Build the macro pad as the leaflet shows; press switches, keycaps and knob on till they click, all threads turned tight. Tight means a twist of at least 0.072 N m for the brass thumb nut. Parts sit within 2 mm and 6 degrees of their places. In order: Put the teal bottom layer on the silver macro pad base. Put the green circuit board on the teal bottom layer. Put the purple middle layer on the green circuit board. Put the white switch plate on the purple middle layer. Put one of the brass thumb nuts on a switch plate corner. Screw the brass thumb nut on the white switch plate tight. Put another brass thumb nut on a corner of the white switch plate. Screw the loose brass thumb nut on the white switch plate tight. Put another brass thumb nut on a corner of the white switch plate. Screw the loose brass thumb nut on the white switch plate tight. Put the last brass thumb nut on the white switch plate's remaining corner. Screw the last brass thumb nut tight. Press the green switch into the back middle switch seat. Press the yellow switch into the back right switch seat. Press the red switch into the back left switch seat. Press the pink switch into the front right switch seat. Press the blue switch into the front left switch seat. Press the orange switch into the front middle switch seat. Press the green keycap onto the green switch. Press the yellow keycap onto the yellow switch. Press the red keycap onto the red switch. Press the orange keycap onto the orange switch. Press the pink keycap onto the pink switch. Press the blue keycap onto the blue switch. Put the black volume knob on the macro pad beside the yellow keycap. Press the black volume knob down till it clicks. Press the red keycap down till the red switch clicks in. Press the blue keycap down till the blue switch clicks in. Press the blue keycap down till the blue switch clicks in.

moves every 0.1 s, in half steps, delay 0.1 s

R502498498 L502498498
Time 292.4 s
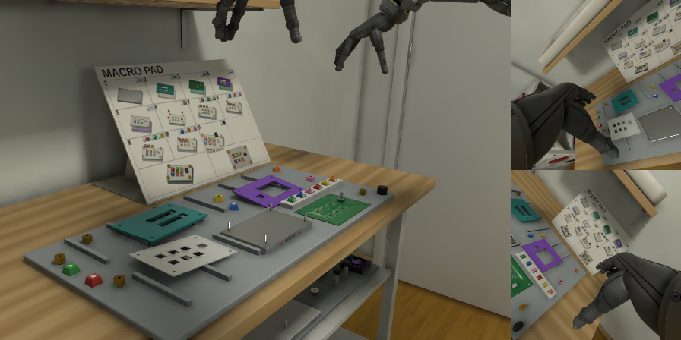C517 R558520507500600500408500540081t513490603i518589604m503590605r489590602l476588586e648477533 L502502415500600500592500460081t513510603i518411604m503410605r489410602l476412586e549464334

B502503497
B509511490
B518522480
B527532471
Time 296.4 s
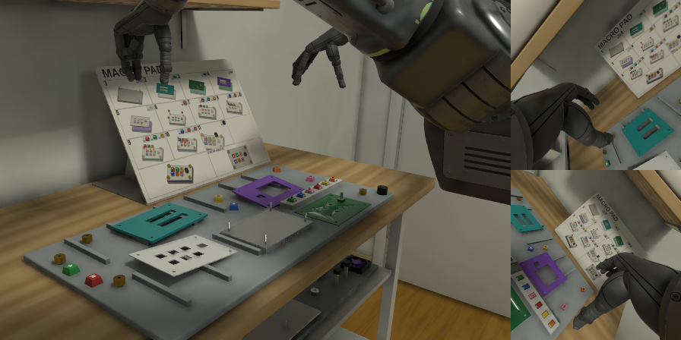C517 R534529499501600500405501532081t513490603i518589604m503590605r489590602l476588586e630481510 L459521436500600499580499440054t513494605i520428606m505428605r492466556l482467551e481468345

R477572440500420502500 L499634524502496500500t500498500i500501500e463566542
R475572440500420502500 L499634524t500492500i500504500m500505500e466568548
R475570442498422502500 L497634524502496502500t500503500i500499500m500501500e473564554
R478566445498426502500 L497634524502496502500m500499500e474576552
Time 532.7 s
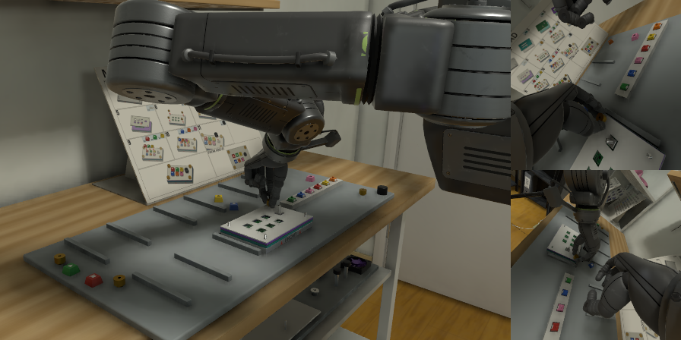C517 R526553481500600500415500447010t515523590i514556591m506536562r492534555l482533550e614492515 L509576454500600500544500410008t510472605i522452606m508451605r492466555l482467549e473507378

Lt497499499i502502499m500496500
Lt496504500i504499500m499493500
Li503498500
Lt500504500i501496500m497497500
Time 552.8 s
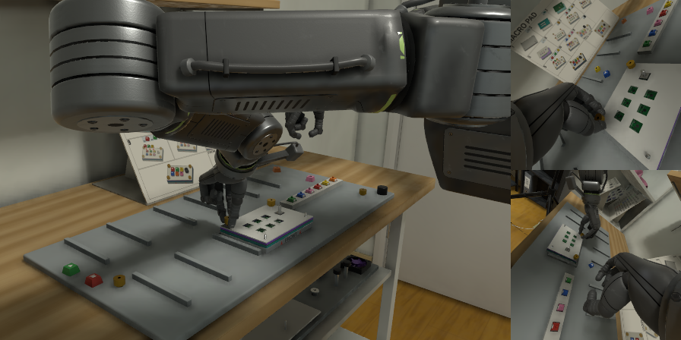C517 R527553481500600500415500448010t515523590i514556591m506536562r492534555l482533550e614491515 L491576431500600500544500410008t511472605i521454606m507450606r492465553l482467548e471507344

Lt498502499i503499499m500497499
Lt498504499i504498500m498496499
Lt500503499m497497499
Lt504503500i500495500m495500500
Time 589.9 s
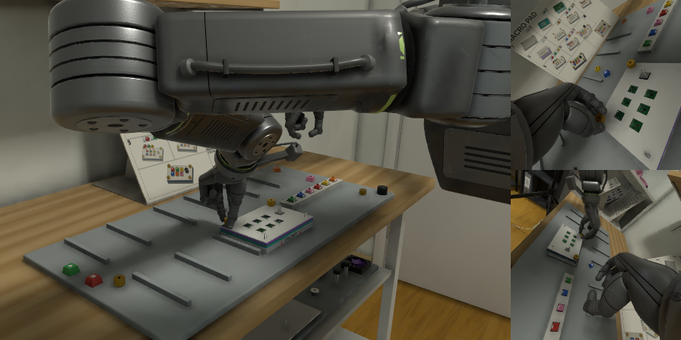C517 R526553480500600500415500447010t515523590i514556591m506536562r492534555l482533550e614491515 L491576431500600500544500410014t508475605i526453606m508445605r492466553l482466548e471507344

Lt509500500i494494500m493505500
Lt507498500i494496500m495505500
Lt503495499i495501499m499505499
Lt499490498i497506499m502507498
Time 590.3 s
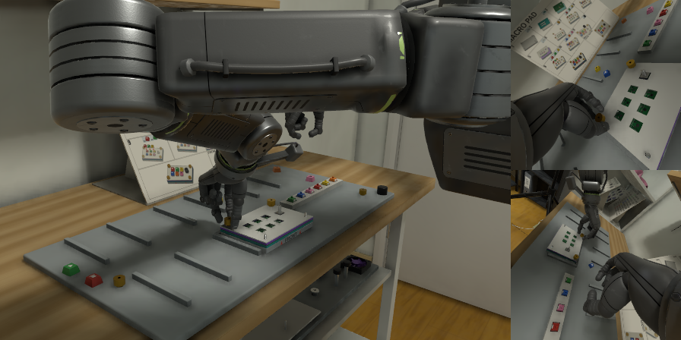C517 R526553480500600500415500447010t515523590i514556591m506536562r492534555l482533550e614491515 L491576431500600500544500410017t516476605i521446606m500449605r492466553l482466548e471507344

Lt498487497i498509498m504508498
Lt496490498i499508499m503504499
Lt496492498
Li500507498m502501499
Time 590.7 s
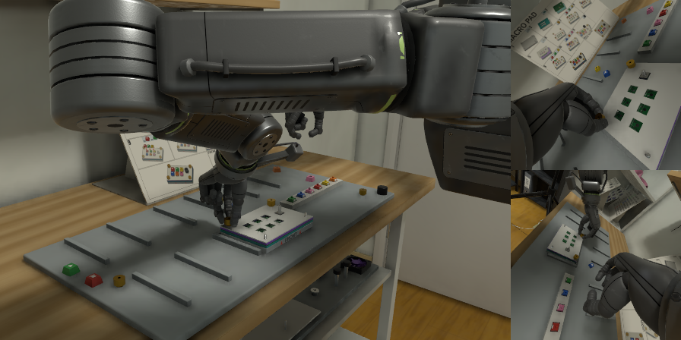C517 R526553480500600500415500448010t515523590i514556591m506536562r492534555l482533550e614491515 L491576431500600500544500410007t516471605i518450605m503454605r492466553l482466548e471507344

Lt496491497i500508498
Lt496490497i501508498m502502499
Lm502502498
Lt497489497i500508498m502502498
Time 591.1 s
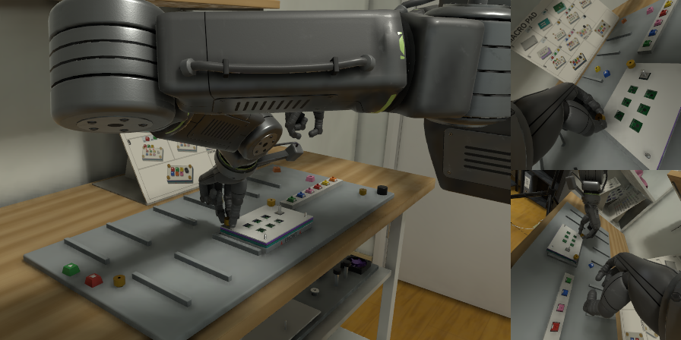C517 R527553480500600500415500448010t515523590i514556591m506536562r492534555l482533550e614491515 L491576431500600500544500410008t513472605i519451606m505452605r492466553l482466548e471507344

Li500508498m502503498
hold
Lt499501500i502501500m501498500
Lt499504500i504498500m500495500
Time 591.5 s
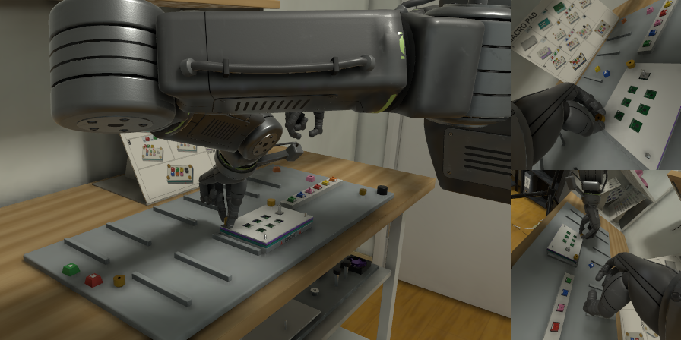C517 R527553480500600500415500448010t515523590i514556591m506536562r492534555l482533550e614491515 L491576431500600500544500410007t509472605i522455606m508450605r492466553l482466548e471507344

Lt499505500i504497500m499495500
Lt501504500i502496500m497497500
Lt505502500i499495500m494501500
Lt508501500i495494500m493504500
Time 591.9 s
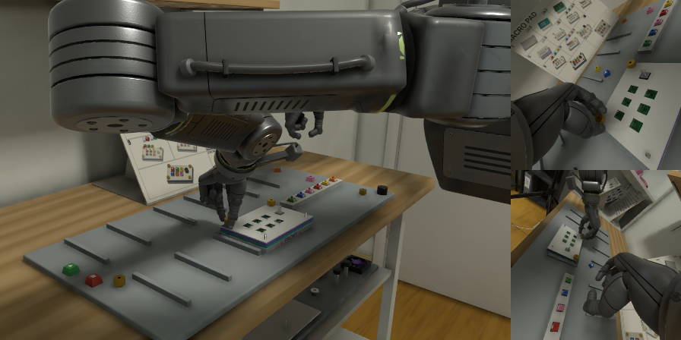C517 R526553480500600500415500447010t515523590i514556591m506536562r492534555l482533550e614491515 L491576431500600500544500410014t508475605i525453606m508445605r492466553l482466548e471507344

Lt508499500i494494500m494505500
Lt505497500i495498500m497505500
Lt501492499i496504499m501506499
Lt498488498i497509499m504507499
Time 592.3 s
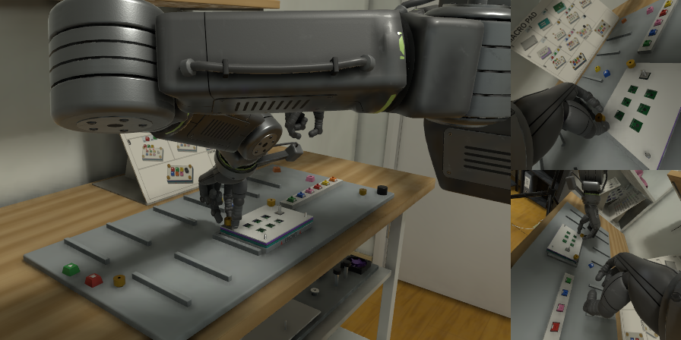C517 R526553480500600500415500447010t515523590i514556591m506536562r492534555l482533550e614491515 L491576431500600500544500410016t517476605i520446606m500450605r492466553l482466548e471507344

Lt495489498i498510498
hold
Li500507498m502502499
Lt496491497i501507498
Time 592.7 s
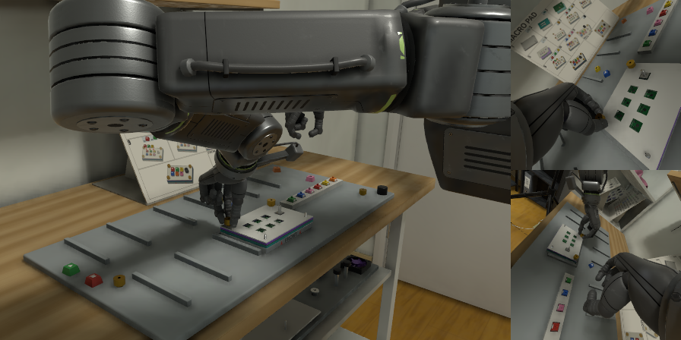C517 R527553480500600500415500448010t515523590i514556591m506536562r492534555l482533550e614491515 L491576431500600500544500410008t515472605i517450606m503453605r492466553l482466548e471507344

Li501508498m502502498
Lt497490497i501508498m502502498
Lt497489497i501508498m502502498
Li500508498m502503498
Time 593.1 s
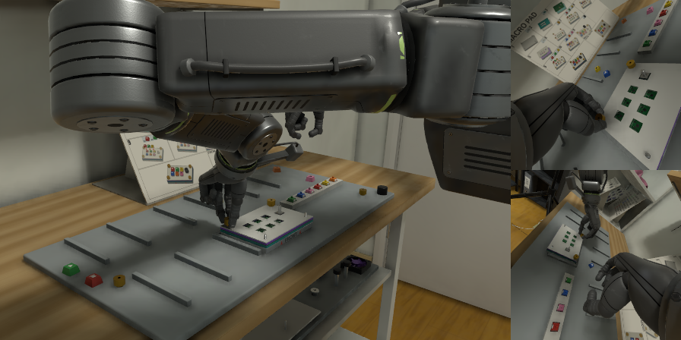C517 R527553480500600500415500448010t515523590i514556591m506536562r492534555l482533550e614491515 L491576431500600500544500410008t512472605i519452606m505451605r492466553l482466548e471507344

Lm502503498
Lt499500500i501501500m502499500
Lt499502500i503500500m500497500
Lt498505500i505498500m499495500
